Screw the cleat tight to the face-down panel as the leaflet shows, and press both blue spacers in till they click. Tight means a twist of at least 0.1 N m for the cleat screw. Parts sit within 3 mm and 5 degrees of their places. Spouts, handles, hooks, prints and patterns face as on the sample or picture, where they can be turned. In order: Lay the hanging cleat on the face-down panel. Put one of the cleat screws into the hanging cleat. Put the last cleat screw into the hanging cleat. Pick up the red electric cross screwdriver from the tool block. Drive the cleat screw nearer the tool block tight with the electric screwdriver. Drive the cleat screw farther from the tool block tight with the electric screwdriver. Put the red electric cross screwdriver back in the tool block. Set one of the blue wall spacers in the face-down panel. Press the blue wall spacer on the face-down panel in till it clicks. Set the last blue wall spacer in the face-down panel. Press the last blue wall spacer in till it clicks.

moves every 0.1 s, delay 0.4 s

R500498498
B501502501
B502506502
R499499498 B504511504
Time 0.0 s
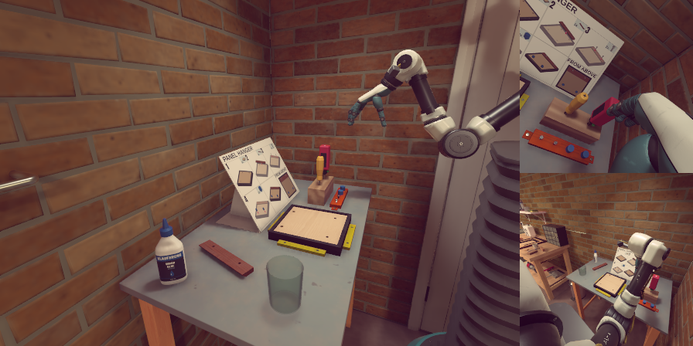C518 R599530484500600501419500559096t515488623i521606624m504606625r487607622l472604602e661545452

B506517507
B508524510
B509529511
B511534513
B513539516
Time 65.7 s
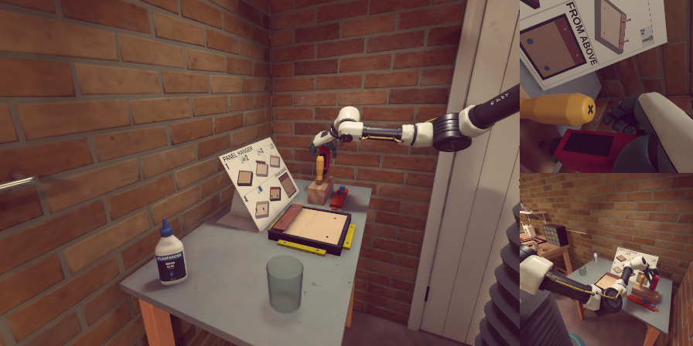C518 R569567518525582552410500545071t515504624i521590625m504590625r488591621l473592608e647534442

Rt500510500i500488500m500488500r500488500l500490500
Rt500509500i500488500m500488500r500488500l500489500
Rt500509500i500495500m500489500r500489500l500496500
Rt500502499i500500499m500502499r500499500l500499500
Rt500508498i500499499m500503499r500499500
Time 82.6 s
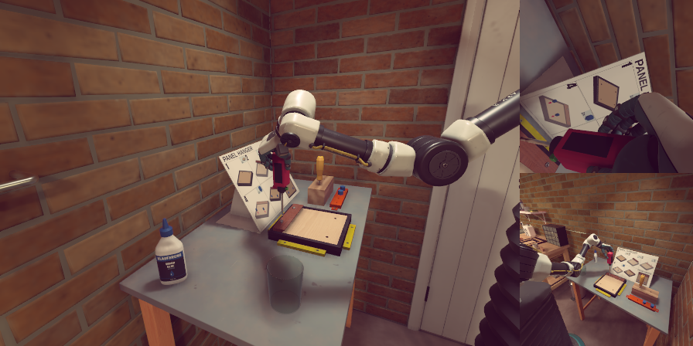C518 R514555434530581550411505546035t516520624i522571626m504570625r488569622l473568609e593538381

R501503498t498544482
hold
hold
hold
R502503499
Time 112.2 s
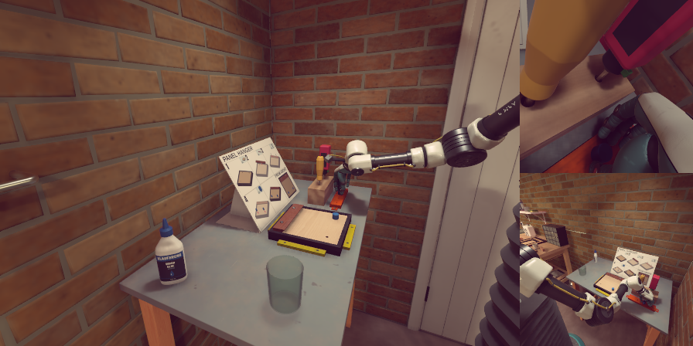C518 R586605508500600500495500600027t515526625i521568625m504567625r488568621l472570610e652544434

Ri500494500m500495500r500495500l501493499
Rt500504499r500495500l501495499
Rt501510497i500498499m500498499
Rt501512496i500495498m500496498
hold
Ri499493498m500494497r500498500l500499500
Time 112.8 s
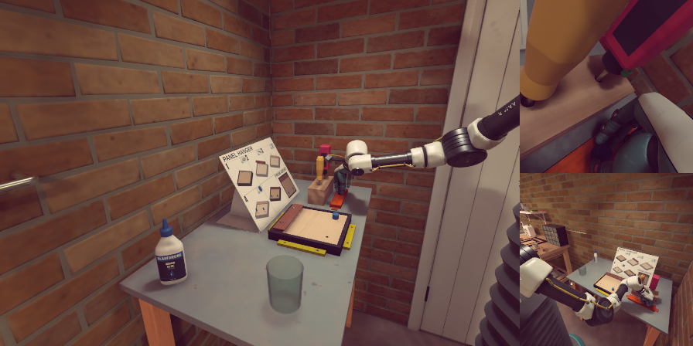C518 R586605507500600500495500600016t515530625i521560626m504561626r488559622l472560609e652544434

Rm500494498
hold
hold
R500488498
R500476497
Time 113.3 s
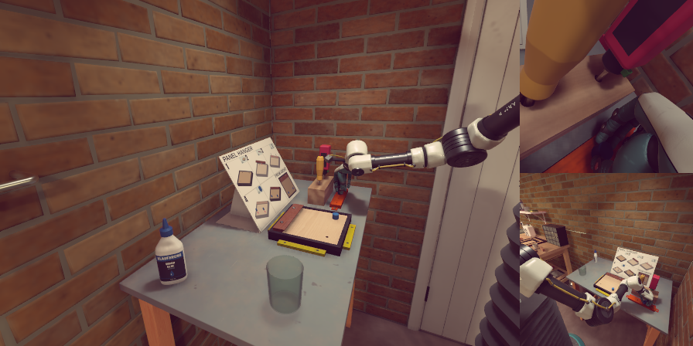C518 R586605507500600500495500600014t515531624i521560625m504561626r487554622l473556609e652544434

R498463493
R494459485
R487469470t499511497
R480485457t499513497i500493498m501494498
R477496449t500514496m501494497
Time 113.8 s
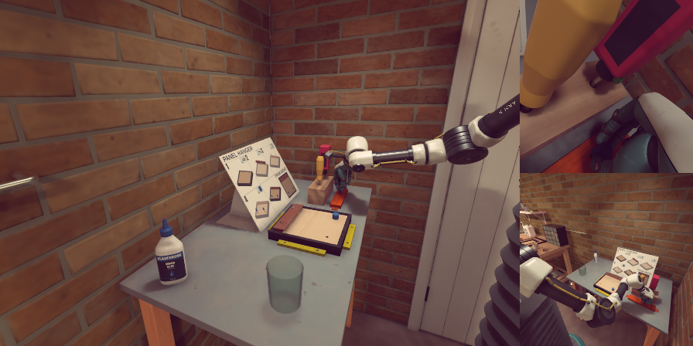C518 R585597506500600500495500600014t515531624i521560625m504561626r488554622l473556609e656541437

R475498448t500515496i500492497m501493497
R476498448
R476499448
R477499448t500510497i499495498m500494497
R476499448
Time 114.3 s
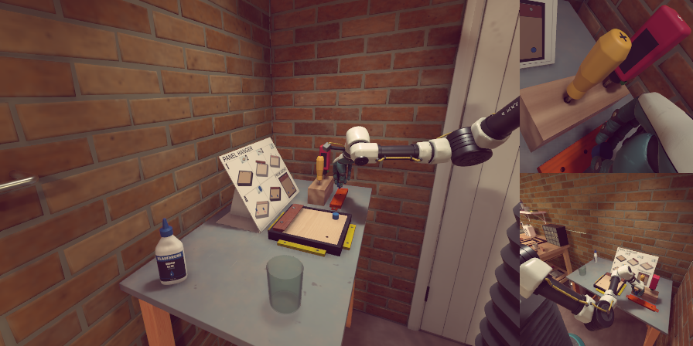C518 R577589486500600501495499600014t515532624i521559625m504561626r488554622l473556609e654547432

R476499449i499495499m500494498
R476499448
R477499448
R477498448
R477499449
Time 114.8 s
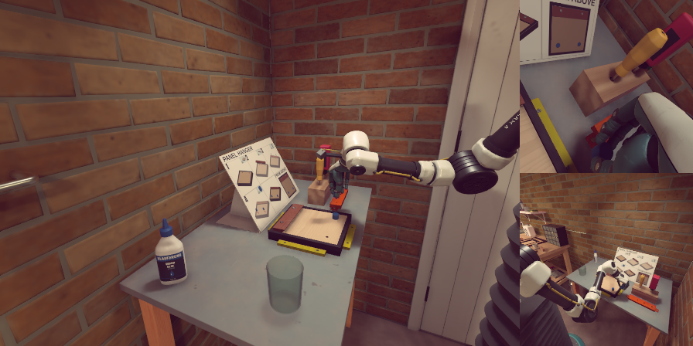C518 R565589460500600500495500600014t515531624i521559625m504561625r488554622l473556609e642559411

R477499449
R477499448
R478500451
R484506463
R490512478
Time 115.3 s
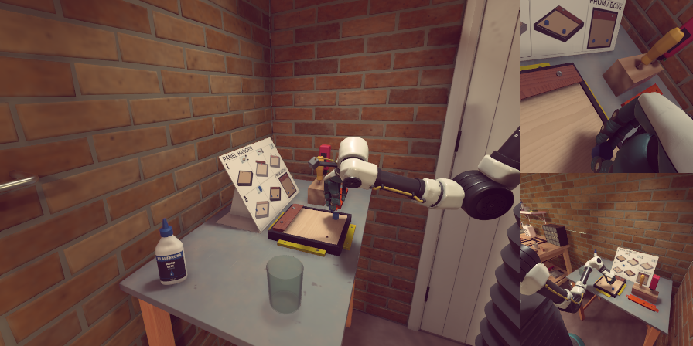C518 R554590434500600500495500600014t515531624i521559626m504561626r488554622l473556609e629564386

R497510491
R500504497
hold
hold
hold
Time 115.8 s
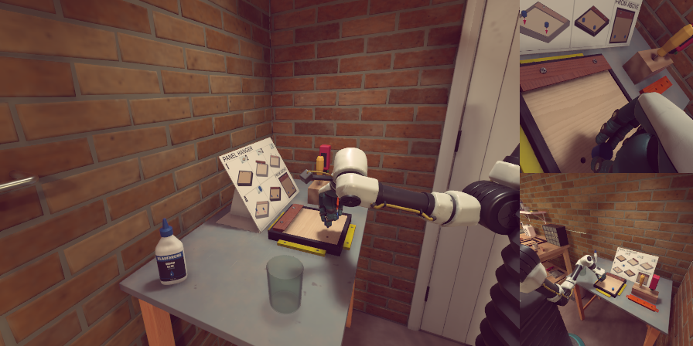C518 R547593418500600500495500600014t515531624i521559626m504561626r488554622l473556609e624562372

R500506498500500501500
R500514499501500501500
R500516499501500501500
R500512499501500501500
R501509499
R501508499
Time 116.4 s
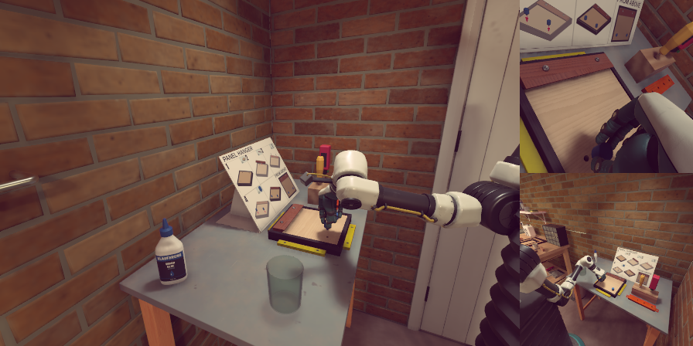C518 R547595418499600500495500600014t515531624i521559626m504561626r488554622l473556609e625563372

hold
hold
hold
Rt500508498i500496498m500495498
Rt500503499i500499499m500498499
